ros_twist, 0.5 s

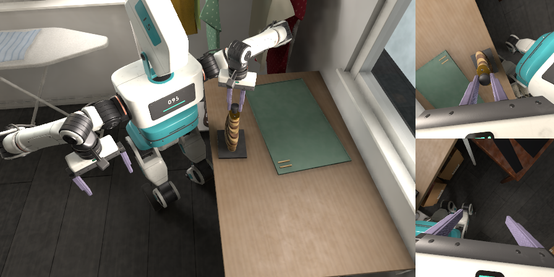R 320 -339 1092, 0 0 -100, 0 -100 0, 128. L 285 197 1062, 0 0 -100, -73 -68 0, 32. Base. Camera 847 -304 1866, -50 33 -80, 57 82 -2

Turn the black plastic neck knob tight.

right_twist: {linear: {x: 0.000, y: 0.000, z: 0.000}, angular: {x: 0.00, y: 0.00, z: 0.00}}
right_gripper: {position: 0.128}
left_twist: {linear: {x: 0.000, y: 0.001, z: 0.000}, angular: {x: 0.00, y: -0.01, z: -2.03}}
left_gripper: {position: 0.018}
cmd_vel: {linear: {x: 0.000, y: 0.000}, angular: {z: 0.000}}
